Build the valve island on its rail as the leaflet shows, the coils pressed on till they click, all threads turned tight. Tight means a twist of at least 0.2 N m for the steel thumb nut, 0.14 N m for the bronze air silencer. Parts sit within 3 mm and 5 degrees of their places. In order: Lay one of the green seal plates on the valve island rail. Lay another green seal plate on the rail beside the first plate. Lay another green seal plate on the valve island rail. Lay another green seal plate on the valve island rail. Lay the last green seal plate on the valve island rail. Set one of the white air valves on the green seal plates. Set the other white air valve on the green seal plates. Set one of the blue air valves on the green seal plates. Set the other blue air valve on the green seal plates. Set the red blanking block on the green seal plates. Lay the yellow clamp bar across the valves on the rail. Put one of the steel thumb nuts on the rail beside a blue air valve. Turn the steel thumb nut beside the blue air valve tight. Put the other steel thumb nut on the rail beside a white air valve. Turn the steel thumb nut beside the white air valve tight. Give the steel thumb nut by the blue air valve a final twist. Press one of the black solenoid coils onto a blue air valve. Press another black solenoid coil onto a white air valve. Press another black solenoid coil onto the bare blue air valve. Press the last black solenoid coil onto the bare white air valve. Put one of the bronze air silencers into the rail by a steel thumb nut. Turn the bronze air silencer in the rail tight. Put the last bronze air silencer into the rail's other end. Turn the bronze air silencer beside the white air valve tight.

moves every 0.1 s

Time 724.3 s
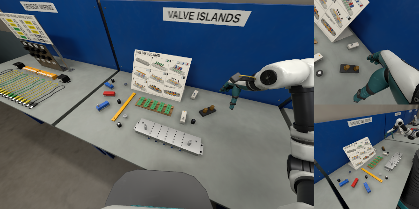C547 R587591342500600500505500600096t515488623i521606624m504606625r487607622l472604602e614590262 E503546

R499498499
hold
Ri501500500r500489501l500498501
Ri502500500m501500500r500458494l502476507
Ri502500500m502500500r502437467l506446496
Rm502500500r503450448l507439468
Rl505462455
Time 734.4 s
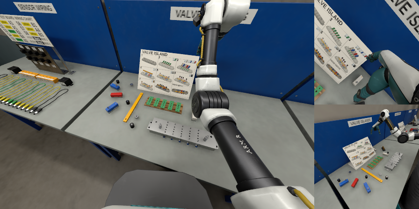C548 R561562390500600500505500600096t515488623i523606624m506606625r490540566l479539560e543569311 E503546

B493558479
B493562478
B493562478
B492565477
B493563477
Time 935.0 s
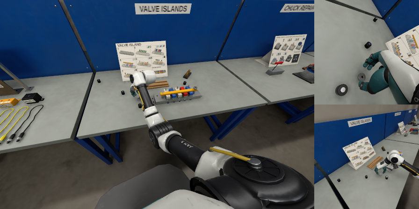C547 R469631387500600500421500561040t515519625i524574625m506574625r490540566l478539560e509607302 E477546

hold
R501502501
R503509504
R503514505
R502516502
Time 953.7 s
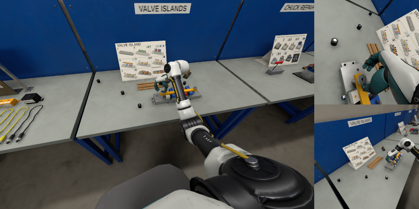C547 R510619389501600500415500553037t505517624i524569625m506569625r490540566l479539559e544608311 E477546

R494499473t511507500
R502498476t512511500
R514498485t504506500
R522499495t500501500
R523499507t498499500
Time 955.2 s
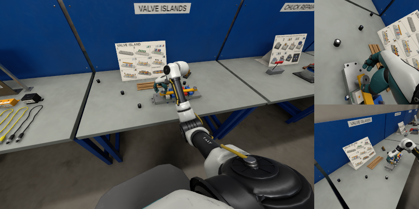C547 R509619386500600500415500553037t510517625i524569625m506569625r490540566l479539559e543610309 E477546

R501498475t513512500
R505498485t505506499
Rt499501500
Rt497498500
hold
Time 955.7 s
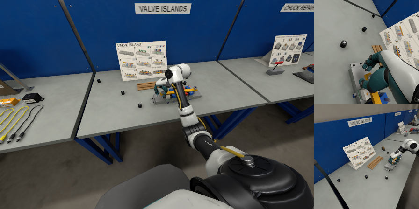C547 R510619382500600500415500553029t516525624i524569625m506569625r490540566l479539559e547613306 E477546

hold
hold
hold
R499498499
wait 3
R509498498
R519498499
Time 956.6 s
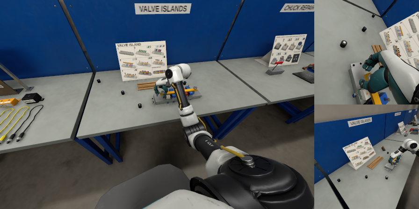C547 R512619382500600500415500553030t515524624i524569625m506569625r490540566l479539559e549613306 E477546

R522498506
R520499515
R514500523m498491498
R507500524m498486497
R497500520i497492499
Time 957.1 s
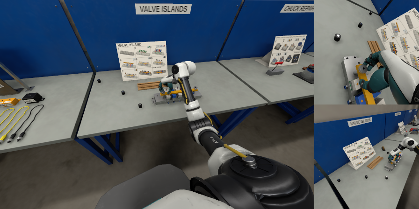C547 R519619390500600500415500553032t515524624i525574626m506569625r490540566l479539559e554608311 E477546

R485498513i498492499m500499500
R476497502i500499500m500502501
R475497491
R481498482
R487499475
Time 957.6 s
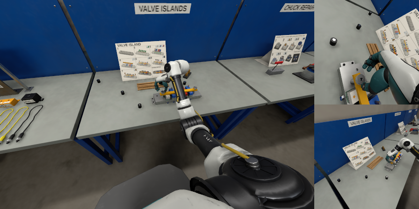C547 R510619390501600500415500553034t504519624i524569625m506569625r490540566l479539559e544608311 E477546

R494498472t513506501
R502498473t517510501
R513498484t509508500
R521499496t500501500
R523499508t497499500
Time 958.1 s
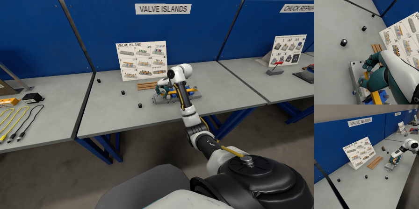C547 R514619382500600500415500553028t518526625i524569625m506570626r490540566l479539559e552613306 E477546

R521499516t497498500m500499500
R515499523m499493498
R507500524m498487497
R499499525m499489497
R487500516i497493499m500498500
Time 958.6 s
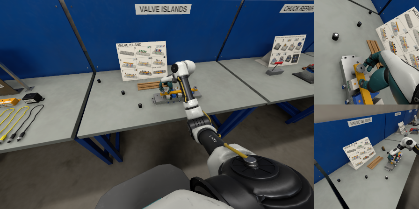C547 R518619392500600499415500553029t515524625i524571626m506567625r490540566l479539559e552606312 E477546

R477498502m500502501
R475498490i500499500
R480498481t500501500i500501500
R486498476i500501500
R494498473t513505500
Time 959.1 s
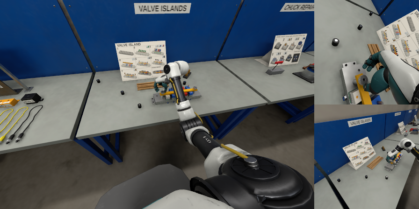C548 R509619388501600501415500553034t498520623i524569625m506569626r490540566l479539559e543610309 E477546

R501498474t517507501
R509497493t515510499
R514498514t502502500
R511499516t499499501
R505500506
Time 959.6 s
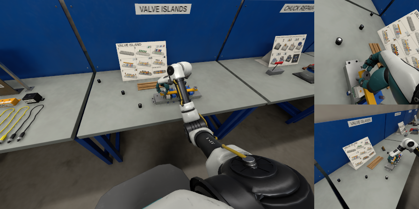C547 R514619387500600500415500553029t517526624i523569625m506569626r490540566l479539559e549610309 E477546

Rt498499500
hold
hold
R499498499
Rt500505500i500495500m500495500
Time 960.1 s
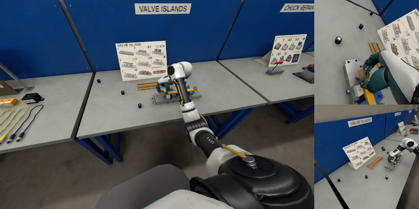C547 R514619387500600500415500553029t515525624i523569625m506569626r490540566l479539559e549610309 E477546

hold
Rt500505500i500495500m500494500
Rt500499500i500495500m500494500
Rt500499500i500495500m500494500
Rt500501500i500499500m500499500
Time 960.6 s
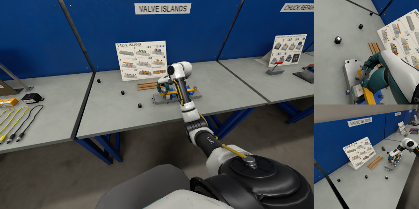C547 R514619388500600500415500553020t515527625i524563626m506562626r490540566l479539559e549610309 E477546

Rt501516496i499495498m500494497r500500499l500500499
Rt503529490i498489496m500488494r500500497l500500497
Rt504537483i497483493m499483491
Rt505535484r500500497
R499498498500506500500i498482493m499482491r500500497l501501498
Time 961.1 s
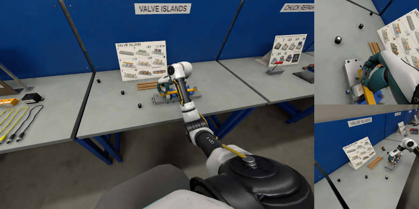C547 R514620387500600500415500553015t514531624i523562625m505561625r490540563l479540556e549610309 E477546

R499498499500517500500l501501498
R499497499500526500500r500500497l501501498
R499498499501529500500l500500498
R499498499501529500500t510534485r500501497l500500498
R499497499500529499500
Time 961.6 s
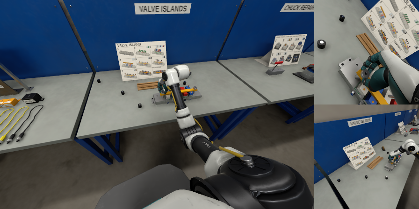C547 R514620388499600500445499583013t509532623i526560625m504560625r490540559l479541553e543615304 E477546

R498497499500529499500t513534485i495484493l500501498
R499497499500529499500t514534485r499501498
R500497499500530500500
R501497500500530499500i496486494m501480490r500501499
R501497500500529499500t517533484r500502499
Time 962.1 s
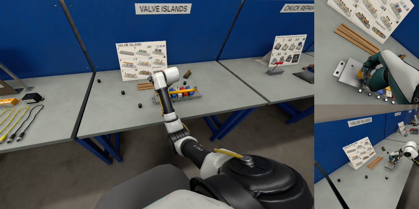C547 R514620388499600500494500600012t506533623i524557624m503562626r490542556l478542551e529617300 E477546

R502497499500529499500
R503497499500524499500t522534484m503479489
R503497498500513499500
R503497498
Rt525534484m500477488
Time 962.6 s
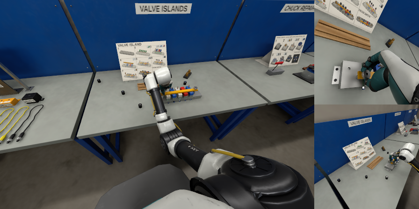C547 R514619387499600500525500597011t504534622i525556624m506564626r490543556l478542551e522616298 E477546

hold
Rt514518495i498494498m502487495
Rt497500499i500498499m507503501
Rt496497499i499499499m506506501
Rt496496499i499501499m501505500
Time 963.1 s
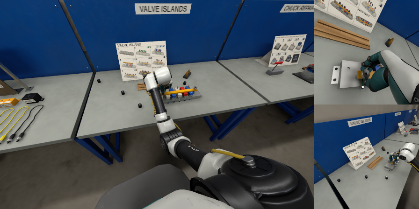C547 R514619388499600500525500597015t506532623i527558624m505565626r490543556l478542551e522615299 E477546

Rt501490500i500509500m501510499r500499502l500499502
Rt507490502i499512501m501507500r500496503l501497503
Rt508494502i497512501m501502500r500499505l500498505
Rt507499501i497505501r500499503l500499503
R498499499500489500500r500500506l500500502
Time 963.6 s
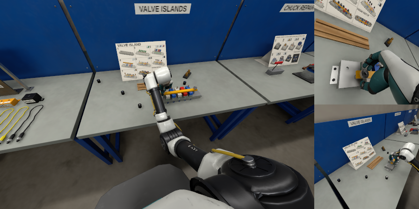C547 R514619388500600500526500597035t512522624i524572625m506571626r490541560l478539555e521615299 E477546

R499499499500471500500t502501500i500498500l501500502
R500498499500457500500i500499500r500500504
R500497499500453500500r500500502l501500502
R500497499500451500500t501500500l500500502
R499497499500451501500
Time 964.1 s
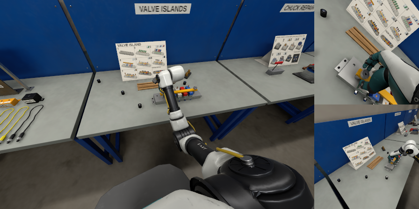C547 R514619388501600500456501590033t514523624i524571625m506571626r490540566l479539558e539616303 E477546

R499497499500462501500
R499497499500481501500
hold
hold
hold
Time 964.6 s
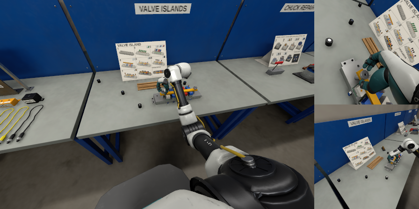C547 R514619388500600500428500569033t515523624i524571625m506571626r490540566l478539559e546612307 E477546

Rt500504500i500495500m500494500
hold
Ri500495500m500494500
Rt500503501i500495500m500494500
Rt500503501i500495500m500494500
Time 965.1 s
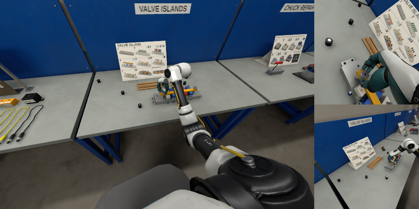C547 R514619388500600500428500570022t515527624i524565626m506563626r490540566l478539559e546612307 E477546

Rt500504500i500495500m500494500
Rt500502499i500499500m500498499
Rt501516495i499493497m500492496r500500499
Rt503529489i498487495m499486493r500500497l501501498
Rt505538482i497482492m499482490
R499498498500506500500t505537483i497482493r500500497l501501497
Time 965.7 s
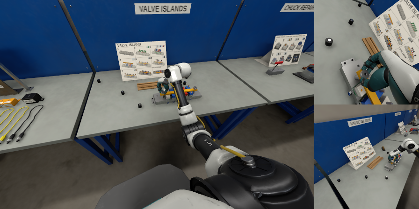C547 R514619388500600500428500570016t514530624i524561625m506560625r490540563l479540557e546612307 E477546

R499498498501518500500t505533486i497484494m499483492r500500497
R499498498501526500500t504526491i497487496m499487494l500500498
R499498499500528500500t506530488i497486495m499485493r500500497l500500498
R499498499500529500500t509533486i497485494m500483491l500500498
R500498499500529499500t512536483i497484493m499480489r500501497l500501498
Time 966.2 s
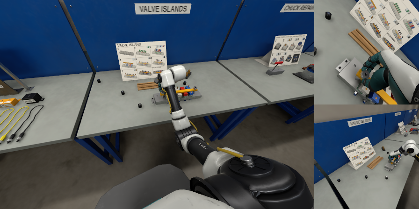C547 R514619388499600500464500593014t507531623i524559625m506562626r490540560l479540554e537616302 E477546

R500498499500529499500t515536484m499479489l500501498
R500497499500529499500t518535484i497486494r500501498l500501498
R500497499500529499500i496484493m504484492
R499497498500529499500t520534484r499501499l500501499
R498497498500523499500
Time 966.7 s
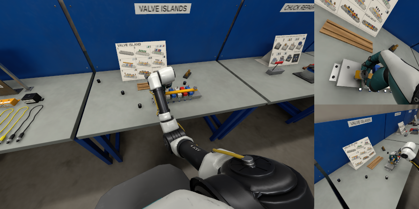C547 R515619388500600500516500599009t505535622i525560625m510559625r490542557l478542551e524616299 E477546

R495497497500511500500t513531486i496484493m496484492r499501499
R495497497500503500500
hold
hold
Rt516521491i497487495m495486493
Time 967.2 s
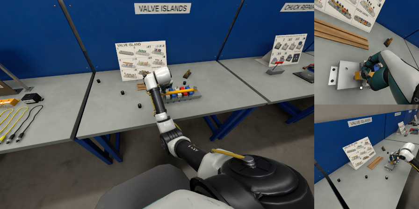C547 R514619388501600501526499596003t502541619i524559625m510559625r489542556l478542551e521615298 E477546

Rt512506499i499496498m496496497r501498502l501498502
Rt508488504i500508501m498507500r501498507l501498506
Rt507482504i500511501m500513501r500498509l501498507
Rt509480504i500511501m500513501l500499505
Rt513485502i500506500m500507500r500501503l500499503
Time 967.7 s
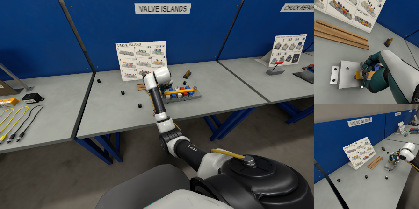C547 R514619388500600501526499597030t508526623i524570626m506570625r490540565l479540558e521615299 E477546

Rt508495501i500501500r500500501
Rt504501500m500499500r500500501
R501492499t500503500i500499500
R500481499t499502500
R510474501
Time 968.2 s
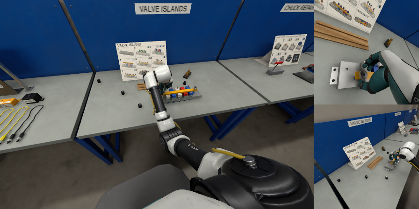C547 R514616388500600500526500597034t516522624i524571626m506571625r490540566l479539559e521614301 E477546

R528477505
R544486509500499500500
R553492511
R555496511500498500500
R554497511
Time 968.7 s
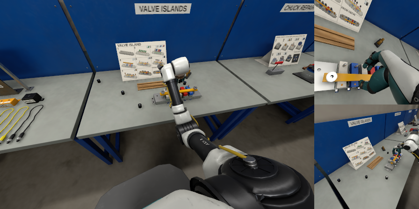C547 R537610393500600500524500597034t515522624i524571626m506571625r490540566l479539559e543611308 E477546

R553498510500499500500
R553498511500499500500
R552497510501499500500
R549498510501499500500
R541500508
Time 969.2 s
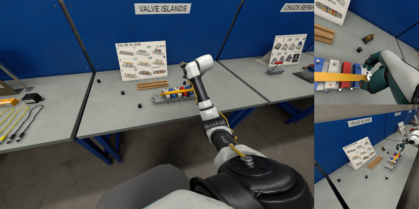C547 R565610400500600500522500598034t515522624i524571626m506571625r490540566l479539559e571604308 E477546

R528504505500499500500
R514504502
hold
hold
hold
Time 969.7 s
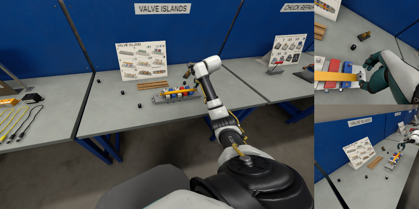C547 R573611401500600500521500598034t515522624i524571626m506571625r490540566l479539559e577601307 E477546

hold
R501506498
R501514497
R500516497
R499513498
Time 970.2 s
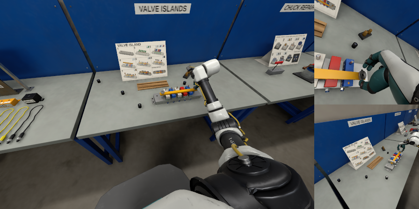C547 R573617401500600500521500598034t515522624i524571626m506571625r490540566l479539559e578603305 E477546

R499507499
hold
hold
Rt500504500i500494500m500495500
hold
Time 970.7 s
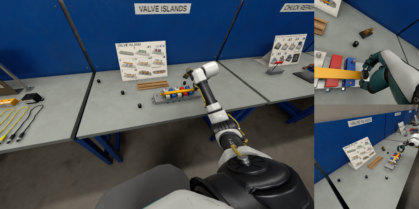C547 R573619401500600500521500598032t515523624i524570626m506570625r490540566l479539559e578604304 E477546

Rt500504500i500494500m500495500
Rt500504500i500494500m500495500
Rt500504500i500494500m500495500
Rt500504500i500494500m500495500
Rt500499500i500499499m500495500
Rt501513496i498492497m500495497r500500499l500500499
Rt503526490i497485494m499489494r500500497l501500497
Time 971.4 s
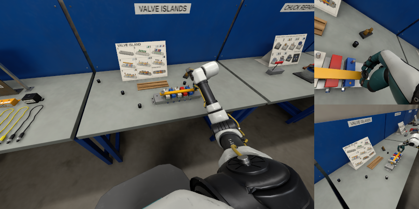C547 R573619401500600500521500598019t515528624i524562626m506561626r490540566l479539559e578604304 E477546

Rt503531488i497483494m499487493
R499498498500502500500t503524491i498485495m499490495r500500497l501501497
R500498498500512500500r500500497l501500497
R500498499500522500500r500500497l500500498
R499498499500528500500t504523492r500500497l500500498
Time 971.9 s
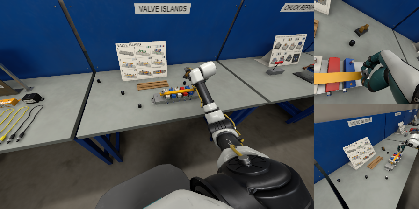C547 R573619401500600500537500593016t512530623i525560626m506561624r490540561l479539555e573605305 E477546

R499498499500529499500t507527490i496485494m500488495r500501497l500500498
R500498498500528499500t510530488i496484494m500485494l500501498
R501497498500529499500t511534485i496484493m499483492r500501498l500501498
R501498497500529500500m499481491r500501498
R501498497500529500500t511533485l500501499
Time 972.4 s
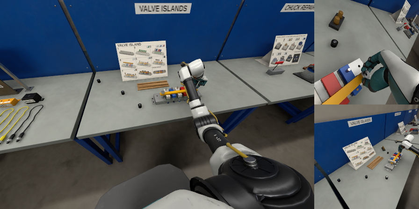C547 R573619401500600500579500562014t510532623i525557625m506563625r490541557l479540552e558605311 E477546

R501497497500529499500t513532486m499480490r499501499
R501497497499530499500
R501497496499530500500t517532486r500502499l500501499
R502497496500527500500
R502497495500518499500t522531486i496488495m501479489
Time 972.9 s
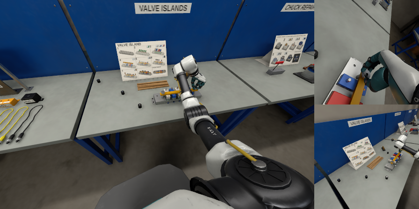C548 R573619401500600500598500520011t504534622i525555624m504564626r490543556l478542551e547596319 E477546

hold
R502497494499503500500t525531485
hold
Rt516524491i497491496m502483492
Rt507508499i499497499m501494498
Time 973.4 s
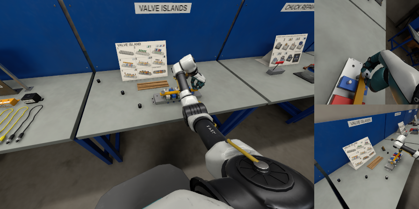C548 R573619401500600501599500510010t504534622i525555624m504564625r490543556l478542550e546595320 E477546

Rt500499500i500501500m499501500
Rt500497500i500503500m499503500
Rt501495500i500505500m499504500
Rt507489501i500515500m501509499r500498504l500498504
Rt509491502i500517501m502507500l500499503
